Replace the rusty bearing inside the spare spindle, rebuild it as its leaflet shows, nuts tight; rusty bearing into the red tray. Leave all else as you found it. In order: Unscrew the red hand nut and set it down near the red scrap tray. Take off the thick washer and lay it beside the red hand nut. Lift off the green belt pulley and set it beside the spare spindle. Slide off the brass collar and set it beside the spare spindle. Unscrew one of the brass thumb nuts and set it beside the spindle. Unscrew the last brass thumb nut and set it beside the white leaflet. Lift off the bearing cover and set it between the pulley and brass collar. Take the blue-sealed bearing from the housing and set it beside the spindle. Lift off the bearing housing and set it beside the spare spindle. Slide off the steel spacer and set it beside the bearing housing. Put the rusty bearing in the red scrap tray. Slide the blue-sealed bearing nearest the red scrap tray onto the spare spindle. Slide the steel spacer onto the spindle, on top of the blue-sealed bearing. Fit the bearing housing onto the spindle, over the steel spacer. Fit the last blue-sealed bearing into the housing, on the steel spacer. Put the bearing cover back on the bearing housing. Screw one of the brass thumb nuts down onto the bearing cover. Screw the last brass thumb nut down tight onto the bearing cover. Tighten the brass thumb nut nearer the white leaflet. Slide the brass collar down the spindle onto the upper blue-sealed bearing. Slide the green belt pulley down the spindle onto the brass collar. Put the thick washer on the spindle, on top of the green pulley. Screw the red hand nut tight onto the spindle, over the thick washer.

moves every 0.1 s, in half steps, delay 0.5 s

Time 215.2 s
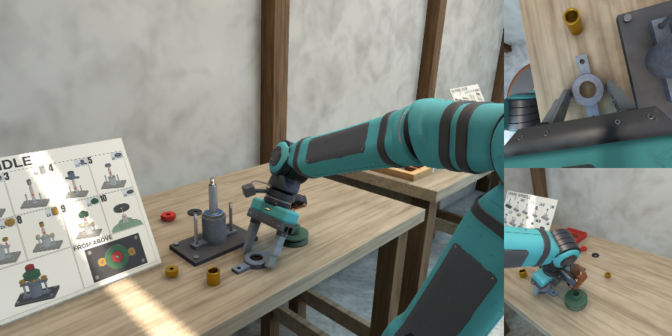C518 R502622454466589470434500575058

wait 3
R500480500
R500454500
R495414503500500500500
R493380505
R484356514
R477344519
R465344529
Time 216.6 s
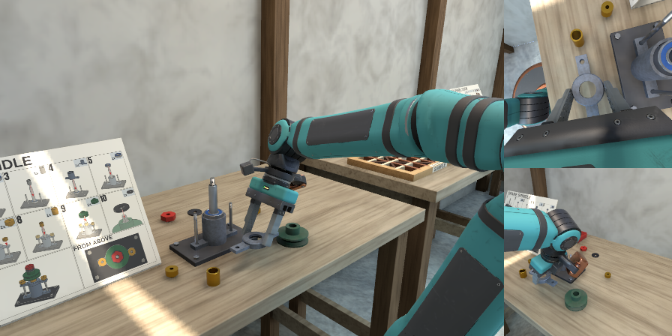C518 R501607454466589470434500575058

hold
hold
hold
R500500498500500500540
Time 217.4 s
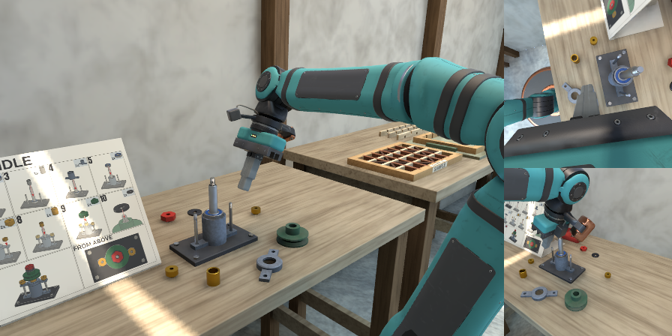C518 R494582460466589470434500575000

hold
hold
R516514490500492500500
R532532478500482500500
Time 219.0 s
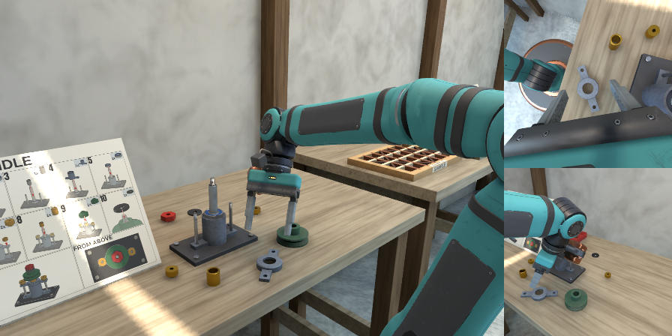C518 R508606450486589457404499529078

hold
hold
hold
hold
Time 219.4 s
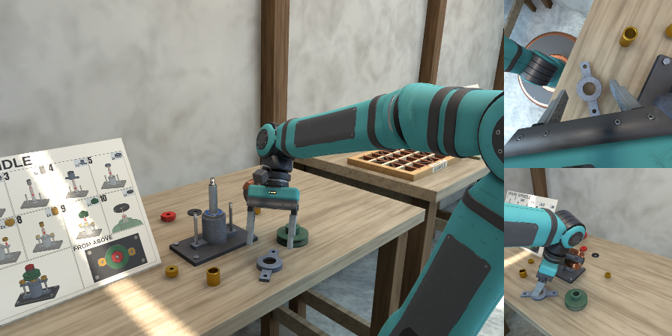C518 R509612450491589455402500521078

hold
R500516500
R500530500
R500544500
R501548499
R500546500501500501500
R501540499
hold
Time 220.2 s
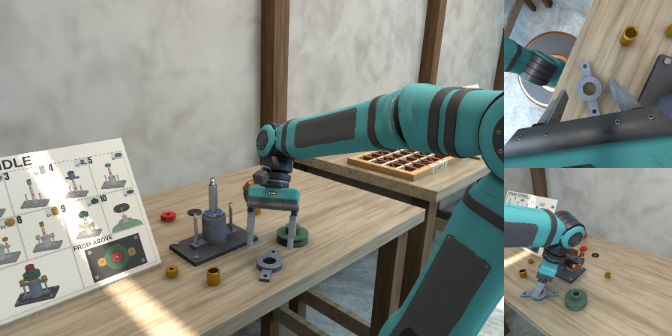C518 R509613450491589456402500521078

R501514499500500500460
R501506499500500500460
R500504500500500500460
R500502500500500500460
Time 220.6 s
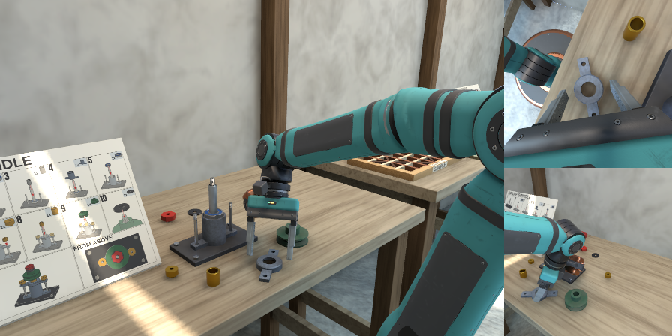C518 R509619450491589455402501521078

R500502500500500500490
R500502500500500500490
R500502500500500500490
hold
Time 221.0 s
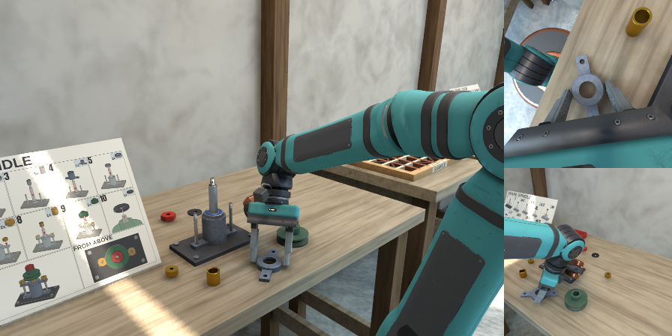C518 R509622450490589456402500521058

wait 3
R501478499
R500452500
R494412503500506500500
R487380510500516500500
R470360521500528500500
R454350534500540500500
R436354548499548501500
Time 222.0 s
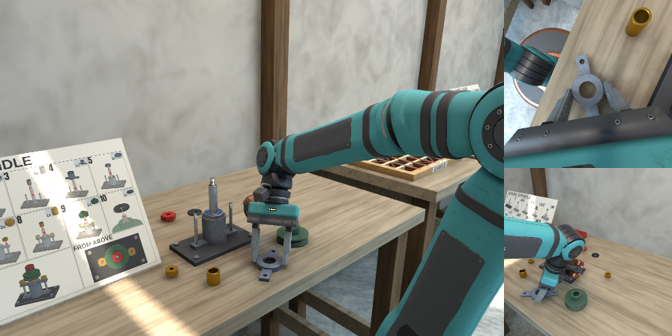C518 R509622450490589456402500521058

R423362558499554502500
R414378564499554502500
R409396567499552502500
R409416566499546502500
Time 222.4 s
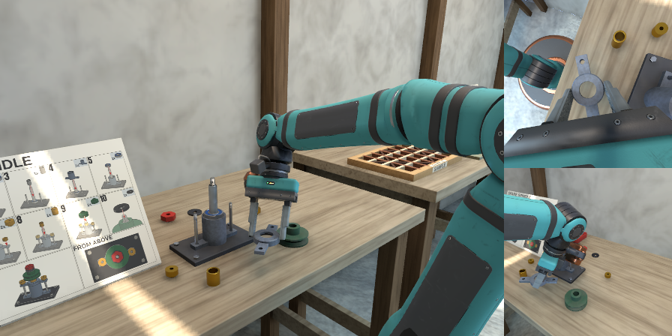C518 R507604452487589457405500530058

R412436565499540502500
R420460559499532502500
R429482552500524500500
R447506539500518500500
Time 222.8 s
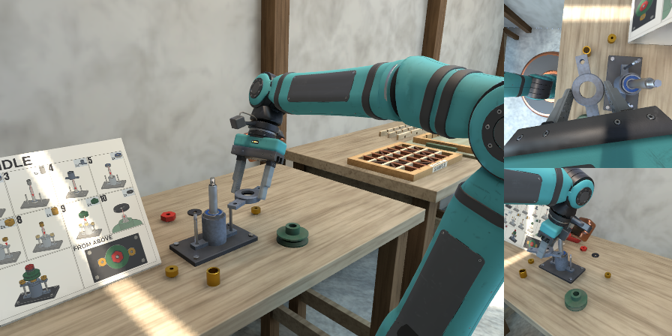C518 R495584461476589462416500554058

R466520526500512500500
R483522513
R493514505
hold
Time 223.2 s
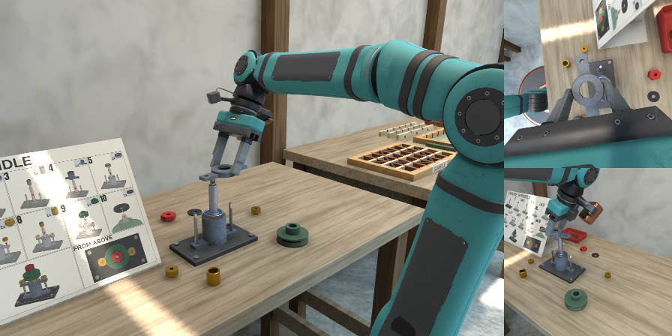C518 R482574470468589468429500570058

hold
hold
hold
hold
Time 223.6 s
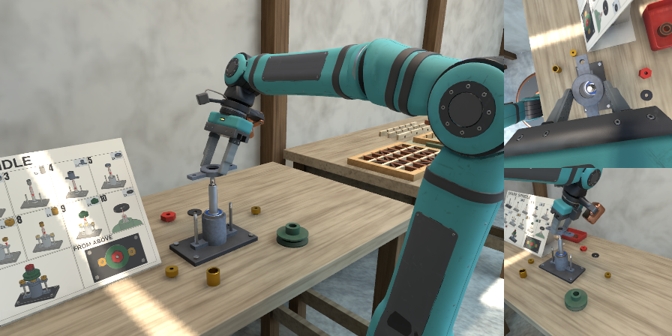C518 R476576475466589470434500575058

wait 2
R502510498
R502522498
R502542498
R500558498
R500576498
R500584498
R502582498
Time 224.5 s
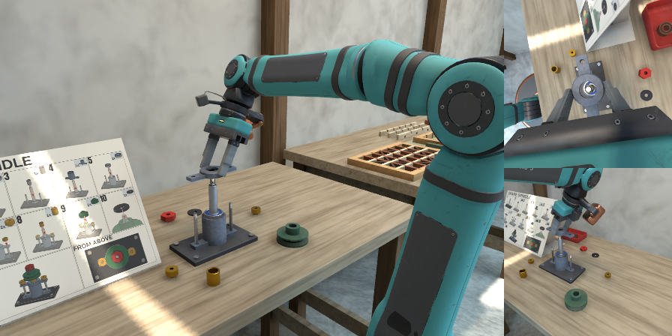C518 R476577475466589470434500575058

R502572498
R502560500
R502550500
R502540498
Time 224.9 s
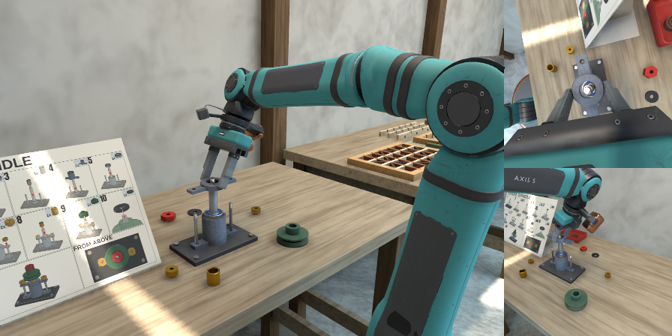C518 R476586475466589470434500575058

R502534498
R502522498
hold
hold
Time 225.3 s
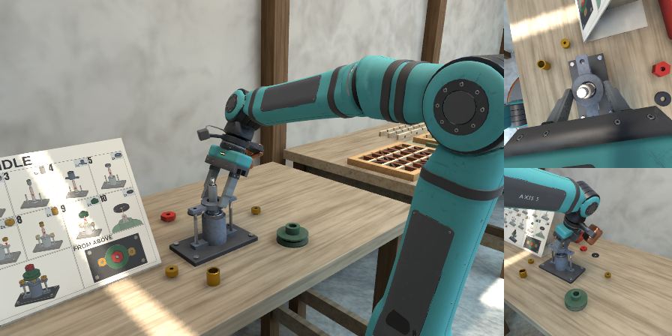C518 R476597475466589470434500575058

R500502498
hold
hold
R500504498500500500520
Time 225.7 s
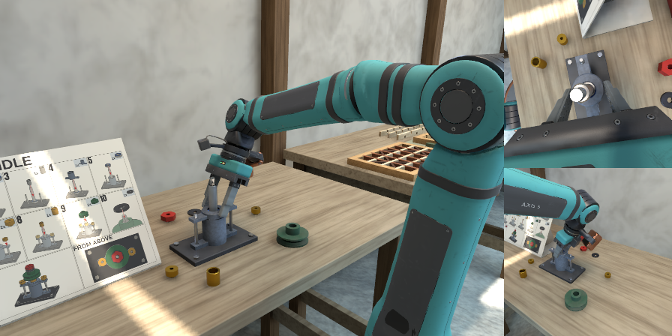C518 R476602475466589470434500575058

hold
hold
hold
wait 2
R500474498502498500500
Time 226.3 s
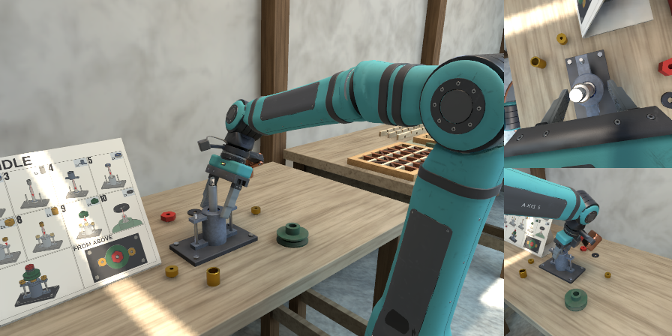C518 R476603475466589470434500575078

R499444496502490498500
R491414482507466495500
R482400465512436492460
R466410438517404489460
R455430417523382488474
R446462402527366491500
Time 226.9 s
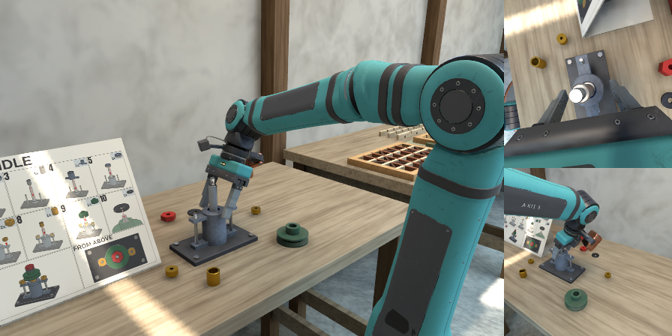C518 R476602475466589470433500575078

R443492396529356495500
R442522397531348503500
R445548400531344509500
R452572410528344514500
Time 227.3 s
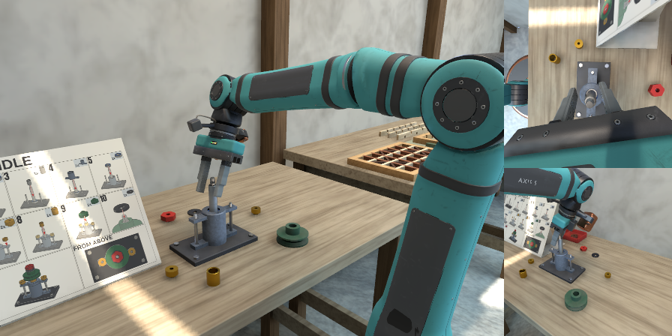C518 R473588469480592467413499549037

R459592420525350519500
R467602437519366520500
R476604455514388520500
R486594472509416517500
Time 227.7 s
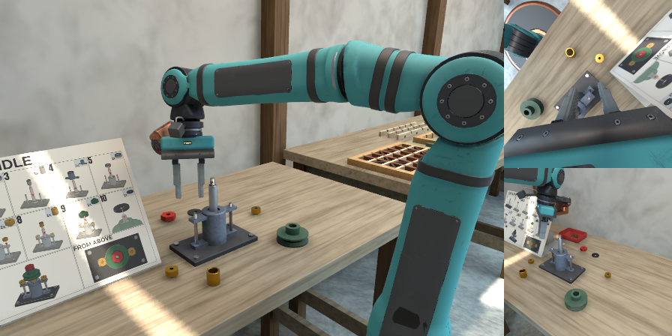C518 R464586454505597478403500477037

R493580483505440514500
R497558490503464510500
hold
R501516498499492502500
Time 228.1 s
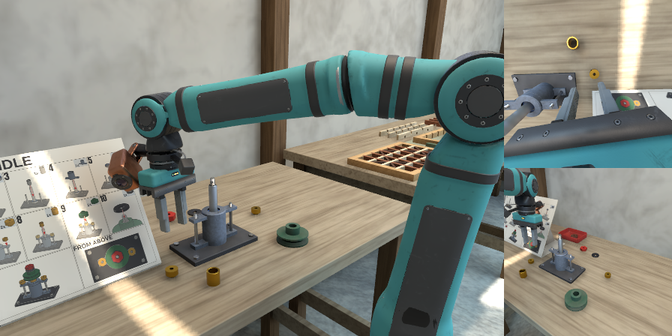C518 R458599443507600496445500416037

hold
hold
hold
hold
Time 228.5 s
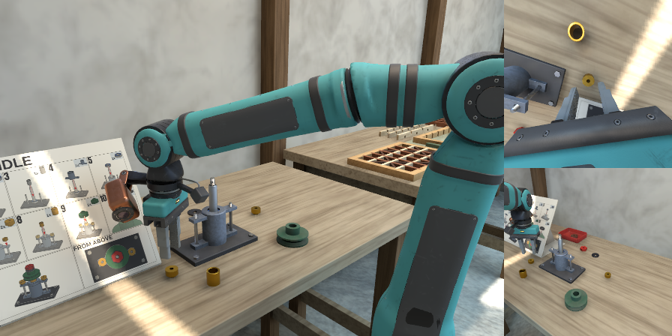C518 R457611440501600500475500403037

hold
hold
R500514500
R500530500
R500544500
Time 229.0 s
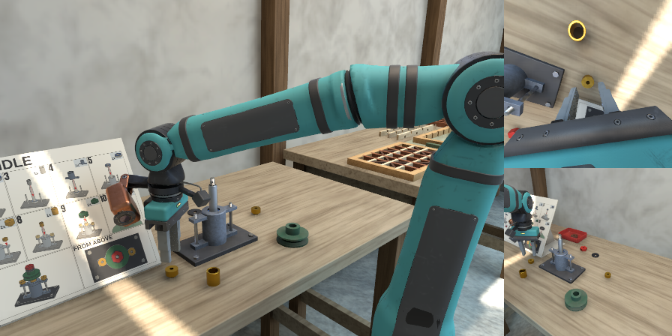C518 R457612440500600499477499403037

R502548500
R502546500
R501538498
R501526498
hold
R502506500
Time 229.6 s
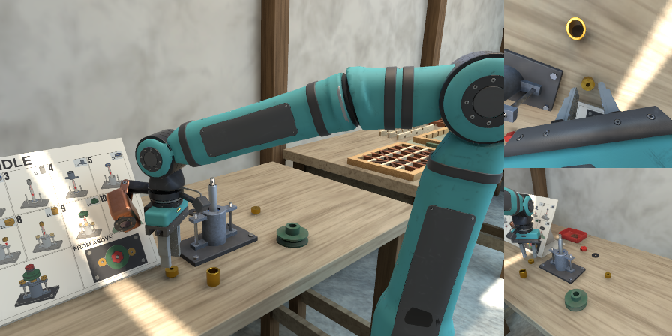C518 R456616440500600499477499403037

R502502500502500500463
hold
hold
hold
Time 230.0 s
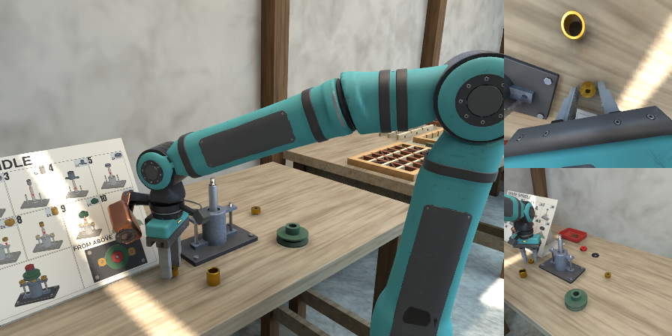C518 R457621440500600499477499403037

hold
hold
R500476500500488500500
R500450502500468500500
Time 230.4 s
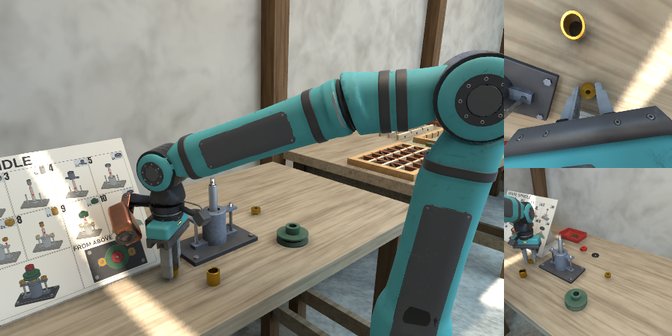C518 R457622440500600500477500403026

R504416507499432502500
R507396515498396500500
R513392525500372500500
R515400533500362500500
R519414543500360500500
R522426551501360498500
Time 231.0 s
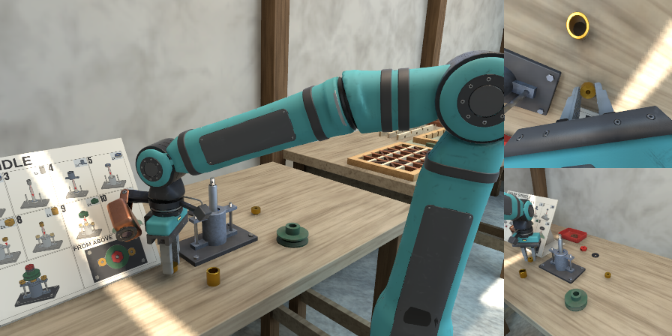C518 R457618440500600500485500401026

R524440562501362498500
R528452572501364499500
R531466578502370499500
R531486580502384499500
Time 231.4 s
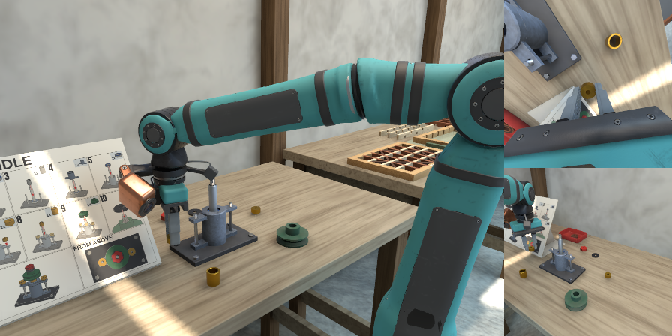C518 R458602444499600500547500412026

R531504575502402499500
R525522558502428498500
R517528540502450498500
R512524521
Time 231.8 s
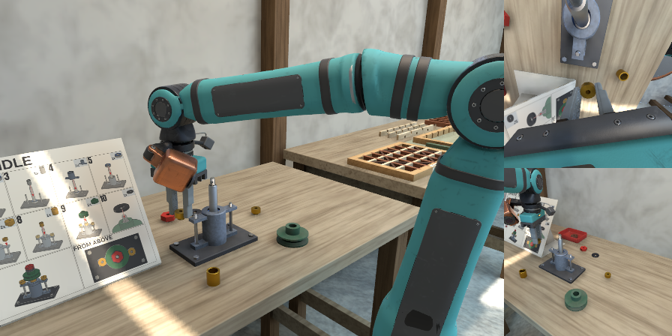C518 R462593453499600499594500465026

R504514511500486500500
hold
R502502500500498500500
hold
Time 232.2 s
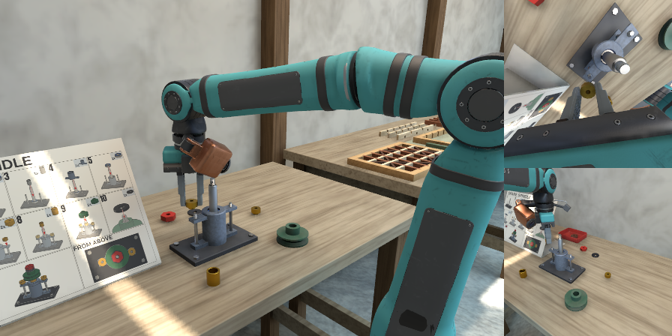C518 R466593464500600499599500514026

hold
hold
hold
hold
